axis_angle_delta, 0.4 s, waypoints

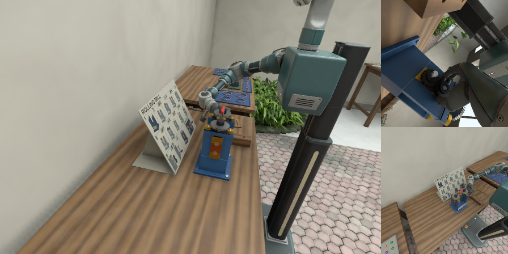R 322 78 917, -1 100 0, -99 -1 -17, 33, tips 14 22 124, 24 71 125, 6 70 124, -10 43 56, -22 42 51. Base. Camera 304 911 1362, 16 -86 -49, -97 -22 8

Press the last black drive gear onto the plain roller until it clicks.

position: 0.1 -0.5 0.1; rotation: 0.45 -0.30 -0.84 0.4; gripper: 1.8; thumb: 0.4 3.9 -1.5; index: -0.3 -2.1 -0.6; middle: -0.1 -1.8 -0.6; ring: 0.0 -0.1 0.0; little: 0.1 0.0 0.0
base: 0.0 0.1 0.2
